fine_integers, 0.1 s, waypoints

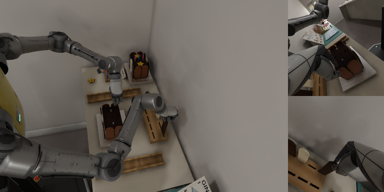R 770 -139 181, 0 0 -100, 98 -20 0, 0, tips 17 43 132, 18 58 134, 7 49 68, -11 47 60. L 561 106 155, -2 -3 -100, 20 98 -3, 6, tips 16 -35 134, 17 -67 135, 7 -47 80, -11 -43 71. Base. Camera 314 -623 1105, 34 56 -75, 90 -44 8
77011,-13866,18102,24337,19835,34,0,1745,4295,13244,1808,5843,13373,715,4856,6802,-1102,4681,6022,56069,10624,15502,-3225,-31082,510,555,1600,-3499,13403,1659,-6657,13533,715,-4690,7957,-1066,-4337,7126,0,0,0

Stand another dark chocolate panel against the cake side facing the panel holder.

74318,-12545,20102,24283,19936,-24,0,2046,7085,11867,2334,3133,11859,708,4746,6919,-1100,4658,6021,56966,10184,17502,-3252,-31081,535,825,1600,-3299,13403,1659,-6857,13533,704,-4718,7969,-1093,-4317,7138,-24,-47,1
